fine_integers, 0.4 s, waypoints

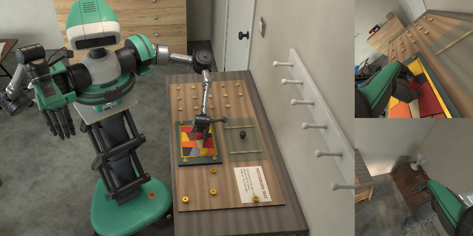R 508 -305 591, 0 0 -100, 100 0 0, 96, tips 15 -12 123, 21 106 124, 4 106 125, -13 107 122, -28 104 102. L 357 350 51, 3 6 -100, 87 -49 0, 19, tips 15 -23 125, 15 -71 125, 7 -43 74, -10 -41 66, -22 -39 60. Base. Camera 1401 -438 1319, -64 39 -66, 54 84 -4
50752,-30511,59149,22216,22201,-45,9600,1494,-1205,12306,2111,10566,12424,395,10633,12532,-1254,10669,12162,-2815,10436,10223,35670,34996,5147,-26783,-15707,-804,1906,1468,-2285,12467,1515,-7060,12548,658,-4322,7372,-1023,-4054,6586,-2170,-3882,5953,0,0,0

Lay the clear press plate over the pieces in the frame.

50788,-30550,59171,22218,22220,-3,9600,1492,-1200,12307,2112,10562,12425,393,10631,12533,-1256,10666,12164,-2816,10434,10224,36569,35416,5105,-27039,-15851,146,1885,1478,-2295,12468,1507,-7053,12549,653,-4340,7339,-1025,-4066,6608,-2146,-3882,5959,49,-8,-1
